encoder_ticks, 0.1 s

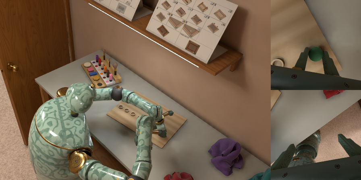R joints 136 54 -91 118 -108 129 -159, 418 -232 198, 0 0 -100, 0 -100 0, 110. L joints 98 2 -78 68 96 -104 -92, 642 -32 36, 34 -6 -94, -15 -99 1, 35. Torso joints 206. Base. Camera 25 -1054 1413, 28 70 -66, 94 -33 5
3595,2665,1017,3393,822,3515,236,110,3167,2074,1157,2822,3145,860,999,35,206,0,0,2048

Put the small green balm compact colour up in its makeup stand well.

3597,2664,1017,3392,822,3516,236,110,3197,2109,1153,2857,3187,838,1023,25,205,0,0,2048
